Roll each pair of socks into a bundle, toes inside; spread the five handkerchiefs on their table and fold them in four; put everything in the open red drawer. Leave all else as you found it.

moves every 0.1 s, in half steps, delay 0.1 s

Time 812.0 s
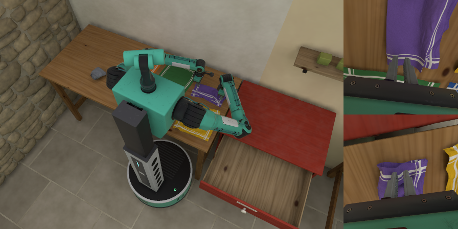C559 R582892522500600500454500411012e595845430 L539894553500600500454500411013e447823562

R498536501 L497536499
R499522498 L497522499
L497506499
hold
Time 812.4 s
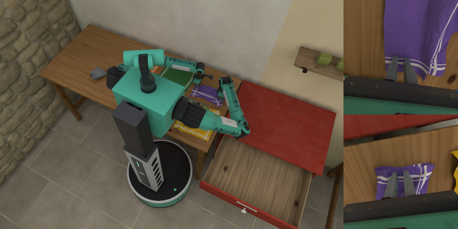C559 R582899522500600500454500411012e594847430 L539901554500600501454500411013e448826560

R497502499
R497502499500500500510 L497502499500500500508
L495502496
R499502498500500500510 L494502492500500500508
L493502490
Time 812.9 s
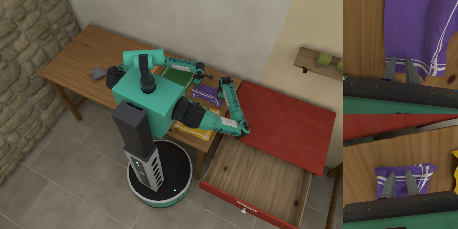C559 R582899523500600500454501411022e593847430 L539901553500600501454501411020e448826560

R499502498500500500510 L493502490500500500509
L494502492
R498502501500500500510 L492502493500498500508
L491502491
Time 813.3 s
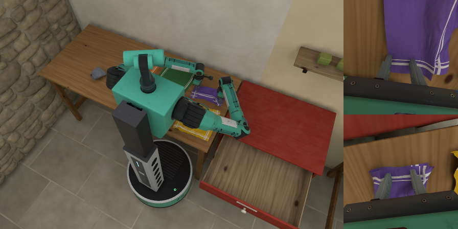C559 R582899522500600500455500411040e594847429 L538901552500600501454500411037e447827560

R500502500500500500510 L493502490499500498508
L493502490
R500502500500500500510 L493502490500500500508
L493502490
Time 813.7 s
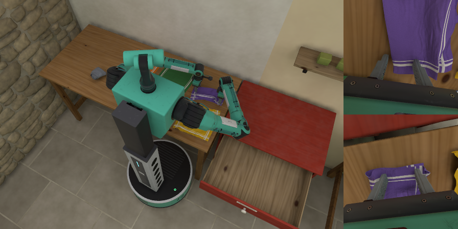C559 R582899523500600500455500411058e594847430 L537901550500600500454500411052e446827560

R499502498500500500510 L493502490500500500508
L493502490
R500502500499502498509 L493502490502500499508
L493502490
